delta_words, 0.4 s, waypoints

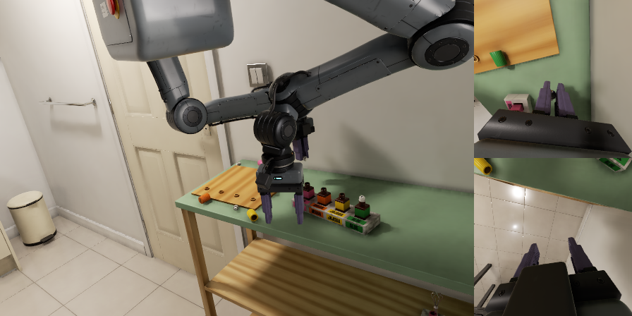R 48 415 678, 0 100 0, 97 0 -26, 60. L 158 439 1086, 4 100 -7, 88 0 48, 14. Base. Camera 538, -5 36 93, 99 14 0

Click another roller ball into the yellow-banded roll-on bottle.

R right 0 L right 3 up 7 near 23 tipaway 2 cw 17 close 14 B500500500
